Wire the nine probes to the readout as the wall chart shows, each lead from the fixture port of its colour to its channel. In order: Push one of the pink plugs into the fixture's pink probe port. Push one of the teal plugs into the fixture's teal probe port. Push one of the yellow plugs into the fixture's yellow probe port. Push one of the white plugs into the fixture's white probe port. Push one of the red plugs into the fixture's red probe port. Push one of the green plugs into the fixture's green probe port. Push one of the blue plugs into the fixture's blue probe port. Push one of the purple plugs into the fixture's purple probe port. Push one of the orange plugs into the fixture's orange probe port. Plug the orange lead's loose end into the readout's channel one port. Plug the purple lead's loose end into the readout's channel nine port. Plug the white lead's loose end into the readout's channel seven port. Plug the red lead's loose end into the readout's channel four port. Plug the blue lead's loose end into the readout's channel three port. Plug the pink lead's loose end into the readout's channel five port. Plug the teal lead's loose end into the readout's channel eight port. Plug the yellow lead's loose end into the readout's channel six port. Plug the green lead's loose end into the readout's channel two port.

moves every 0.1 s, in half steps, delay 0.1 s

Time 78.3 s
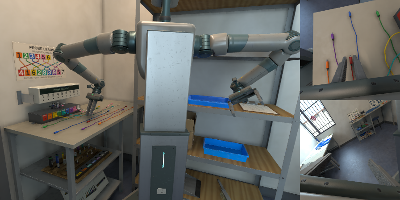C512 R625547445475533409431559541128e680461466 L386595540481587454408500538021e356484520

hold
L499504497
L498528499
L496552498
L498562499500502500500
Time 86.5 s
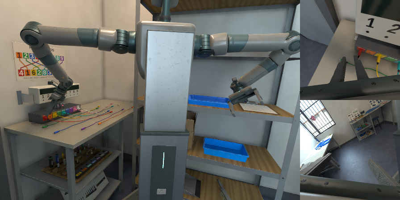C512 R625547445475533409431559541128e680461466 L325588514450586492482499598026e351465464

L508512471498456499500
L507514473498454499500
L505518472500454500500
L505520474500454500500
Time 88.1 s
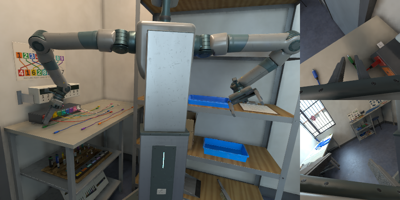C512 R625547445475533409431559541128e680461466 L324601505463587466432500573031e349472479

L495532502
hold
L501502498
hold
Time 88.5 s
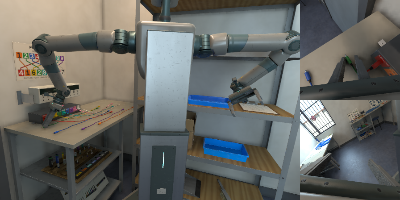C512 R625547445475533409431559541128e680461466 L323607506463587466432500573031e349475485

hold
L501500498498500499469
hold
hold
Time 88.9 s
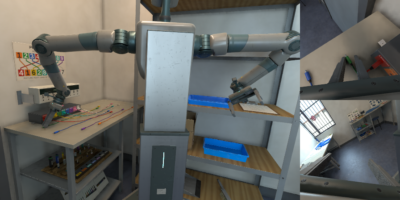C512 R625547445475533409431559541128e680461466 L323607506463586466432500573015e349475485

hold
hold
hold
L508466497503508499500
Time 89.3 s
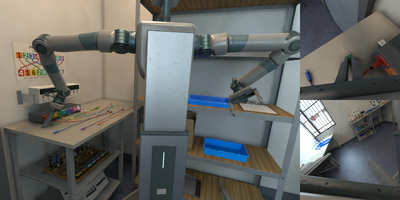C512 R625547445475533409431559541128e680461466 L323607506463586465432500573010e349476486

L514432497503516499500
L523402503503526499500
L528392510502536501500
L533396520500542500500
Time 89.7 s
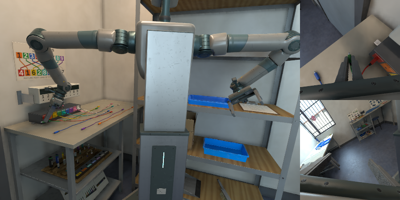C512 R625547445475533409431560541128e680461466 L326595506461587471440500580010e349470476

L534406532500546500500
L536424550500546500500
L538442564500546500500
L537468578500546500500e498502506
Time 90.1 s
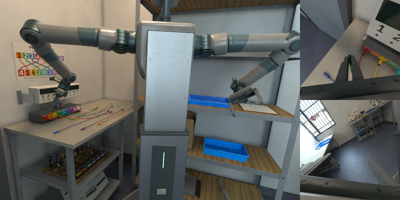C512 R625547445475533409431559541128e680461466 L332579513454587483465500594010e351463463

L533490586500546500500e494514524
L527510590501546498500
L523524590501546498500
L517538589501546498500
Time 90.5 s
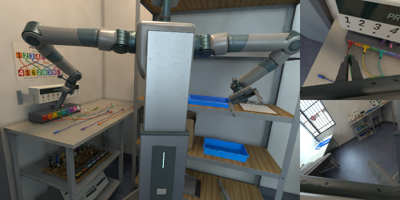C512 R625547445475533409431559541128e680461466 L337578528452587496492500600010e351465466

L508550590501546498500
L493564584501544498500
L477572575501542498500
L464574559500534500500
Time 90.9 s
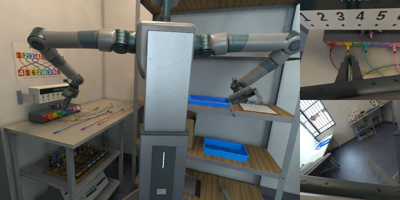C512 R625547445475533409431559541128e680461466 L337588543453588509520500598010e349469477

L461566542502526501500
L471542523
hold
hold
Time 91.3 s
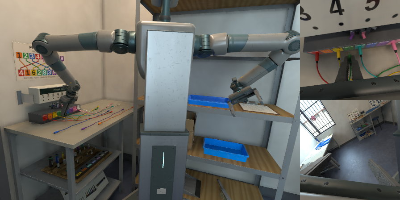C512 R625547445475533409431559541128e680461466 L331598551455588516534500594010e349474486

hold
hold
hold
hold
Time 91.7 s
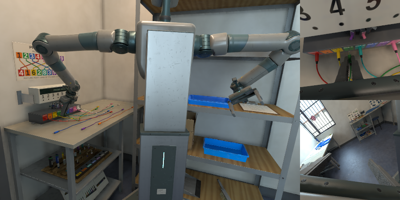C512 R625547445475533409431559541128e680461466 L331598551455588517534500594010e349474486

L493500501
L484502506498500499500
L476502510
L471500512
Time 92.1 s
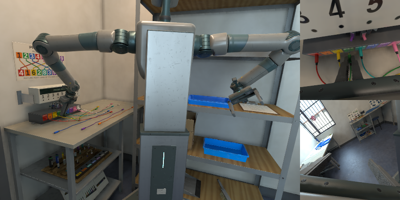C512 R625547445475533409431559541128e680461466 L330599551455588516534500594010e349475486

L472498510
L468496510
L472496510
hold
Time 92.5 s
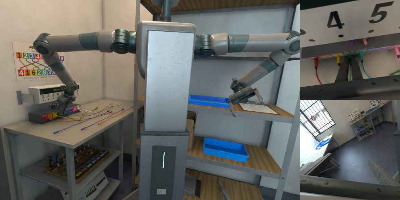C512 R625547445475533409431559541128e680461466 L327599552457589515534500594010e349475487

hold
hold
hold
L493498501
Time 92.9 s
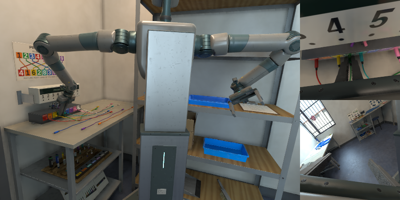C512 R625547445475533409431559541128e680461466 L326599553457589515534501594010e349475487

L503498499
L505498498
hold
hold
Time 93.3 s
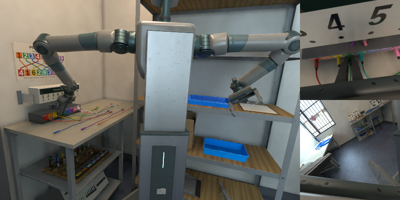C512 R625547445475533409431560541128e680461466 L326599553455588516534500594010e349475487

hold
L503498499501502498512
hold
hold
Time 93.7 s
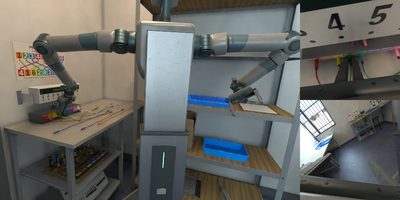C512 R625547445475533409431559541128e680461466 L327599553456588516534500594022e349475487

hold
L503494497
L511476494499498502500
L523454488499496502500
L532444470499488502500
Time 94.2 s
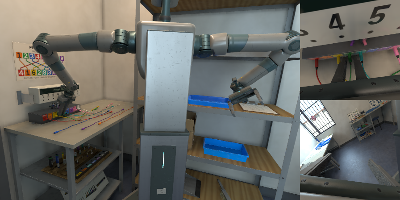C512 R625547445475533409431559541128e680461466 L327598552456588516534500594022e349474486

L537448448500476500500
L536464435500466500500
L529478430500460500500
L525490430500458500500
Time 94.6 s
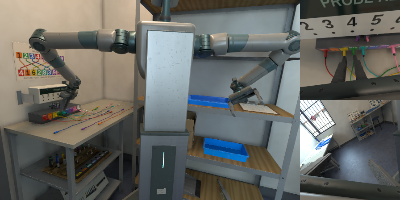C512 R625547445475533409431559541128e680461466 L333590547454588512525500597022e349470479

L522494433499456502500
L521496435499456502500
L521498439499456502500
L520500441500456500500
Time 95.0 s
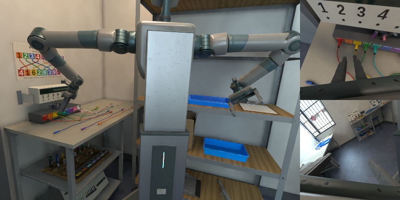C512 R625547445475533409431559541128e680461466 L337588535452588500500500600022e349469477

L520500443500456500500
L518502442498456499500
L520502443497456501500
L520502443497456501500
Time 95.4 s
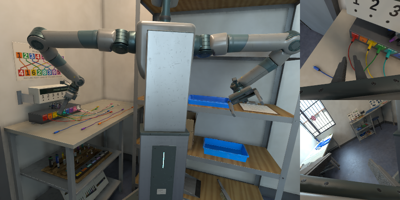C512 R625547445475533409431559541128e680461466 L341588523454588485469500595022e349469477

L520504443499456502500e501504492
L520504443500456500500
L520504443500456500500
L520504441500456500500
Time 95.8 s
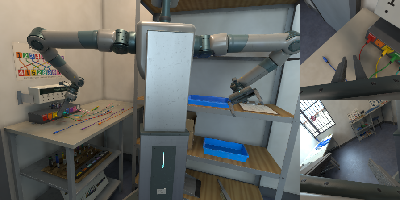C512 R625547445475533409431559541128e680461465 L345589513459587473445500583022e349470476

L522506442498456499500
L523508440498456499500
L523508440497456501500
L523510436499456502500
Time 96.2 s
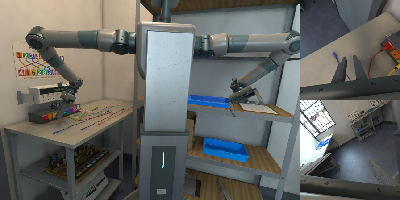C512 R625547445475533409431559541128e680461465 L348590503468587463425500566022e349469474

L524514432500456500500
Re502500501 L526522428500460500500e501498481
L525528430500466500500
L518522451500478500500
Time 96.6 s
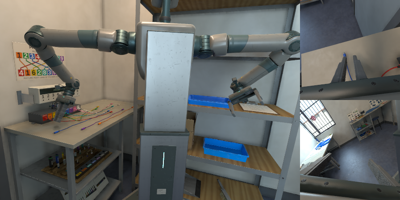C512 R625547445475533409431559541128e680461465 L353592491479587455410500543022e350468472

L509512473
hold
hold
hold
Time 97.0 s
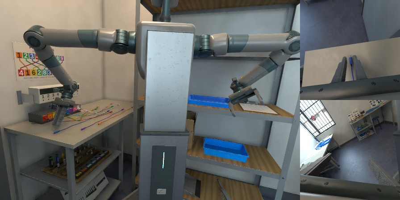C512 R625547445475533409431559541128e680461465 L355596485483587453406500534022e350468471

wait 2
L501526503
L501552503500498500500
L501562503
L499554502
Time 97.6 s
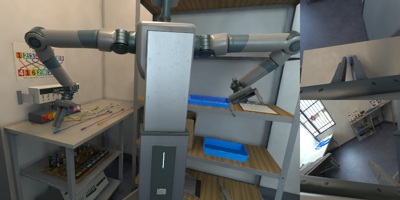C512 R625547445475533409431559541128e680461465 L355599485483587453406500534022e349470475

L500532500
hold
hold
hold
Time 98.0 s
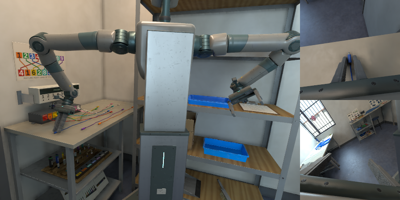C512 R625547445475533409431559541128e680461465 L355607486483587453406500534022e349474481

L501500498
hold
hold
L500500500500500500478
hold
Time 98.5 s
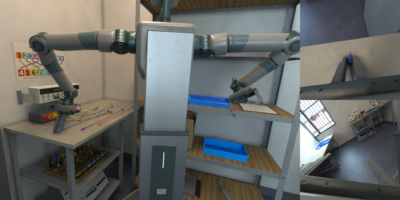C512 R625547445475533409431559541128e680461465 L355607486483587453406500534022e349474480

hold
hold
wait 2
L498476521500510500500
L495452543500520500500
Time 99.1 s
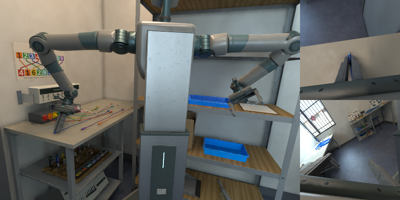C512 R625547445475533409431559541128e680461465 L355606486483587453406500534010e349474481

L492442566500532500500
L491452579500540500500
L490464585500544500500
L490474587500546500500
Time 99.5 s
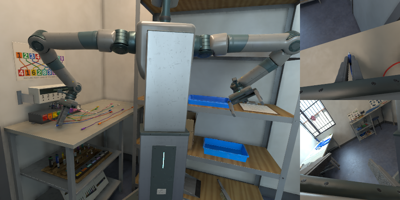C512 R625547445475533409431559541128e680461465 L354599495476587457413500549010e349472479

L489480584500546500500
L488484580500546500500
L490486576502546501500
L491488574502546501500
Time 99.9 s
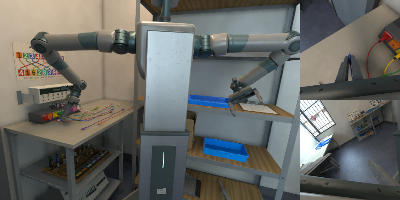C512 R625547445475533409431559541128e680461465 L351594512464587466432501574010e349473483

L491490574502546501500
L491490574500546500500
L489492573500546500500
L488494575500546500500
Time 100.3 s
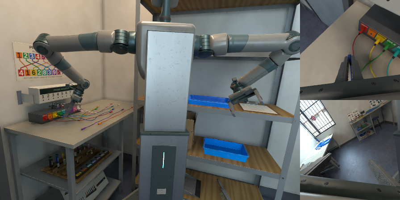C512 R625547445475533409431559541128e680461465 L349593526456587478456501590010e349475487

L488496575502546501500
L490496576502546501500
L492498577502546501500
L489500578501546498500e500500520
